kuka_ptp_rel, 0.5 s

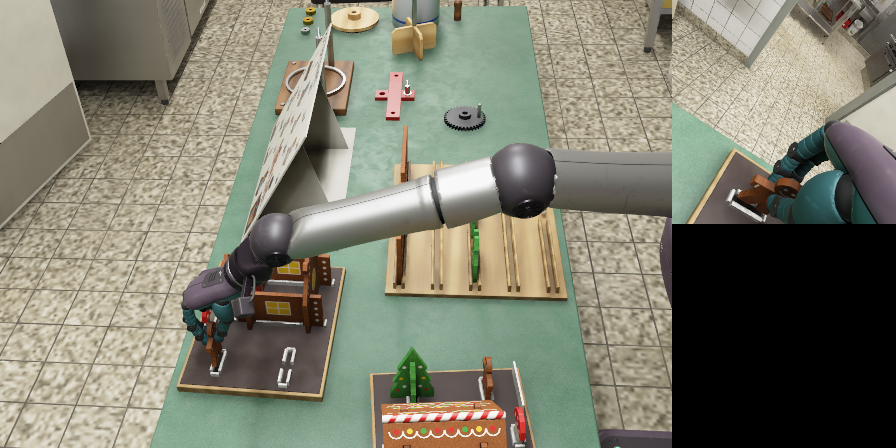R joints -13 79 -17 27 8 36 13, 861 109 89, 5 -2 -100, 100 -5 5, 3, tips 15 37 124, 23 55 125, 7 56 125, -10 43 56, -22 42 51. Torso joints 751. Base. Camera 521 968 1058, 11 -76 -64, -99 -10 -6

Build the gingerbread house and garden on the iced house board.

PTP_REL {A1 -0.07, A2 1.87, A3 -0.48, A4 -1.39, A5 -0.41, A6 -0.18, A7 0.92}
GRIP(0.0)
